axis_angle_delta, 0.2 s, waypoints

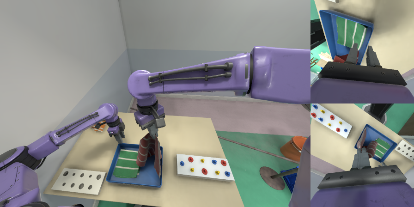R 344 22 1162, -18 -14 -97, -62 78 0, 2. L 424 226 944, -22 -16 -96, 97 1 -22, 29. Base. Head 3 44. Camera 132 5 1536, 72 4 -70, 5 -100 0

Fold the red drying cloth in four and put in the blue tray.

right position: 1.2 -0.6 6.9; rotation: -0.63 0.72 0.30 5.7; gripper: 0.0
left position: 0.6 -2.8 1.2; rotation: -0.67 -0.62 0.41 14.6; gripper: 3.3
base: 0.0 0.0 -0.1
